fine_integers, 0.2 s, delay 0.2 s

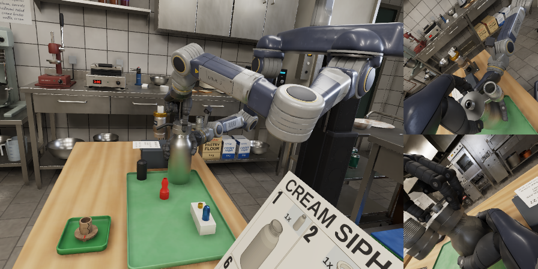R 477 5 956, 27 95 -17, 96 -28 0, 66, tips 15 10 125, 21 91 126, 4 89 125, -12 92 121, -27 93 107. L 476 -10 1043, -3 0 -100, 2 100 0, 53, tips 15 -12 124, 24 -80 125, 6 -80 125, -10 -42 56, -22 -42 51. Base. Camera 664 758 1266, -30 -90 -30, -95 29 9
47677,508,95607,-15578,-11698,-13037,6551,1505,952,12458,2098,9124,12607,411,8881,12508,-1246,9184,12112,-2733,9347,10745,47625,-954,104334,-344,-31145,54,5341,1488,-1168,12447,2372,-8030,12535,585,-7989,12529,-1005,-4237,5617,-2172,-4162,5114,0,0,0

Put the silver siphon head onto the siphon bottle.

47660,499,95624,-15574,-11705,-13046,5054,1349,3567,12053,2146,8218,12702,419,8188,12448,-1226,8599,12127,-2730,9152,10814,47599,-960,103573,-2744,-31136,15,3852,1717,-4436,11731,2272,-6281,12240,536,-6364,12120,-1051,-4188,5665,-2105,-4074,5183,-2,5,-3
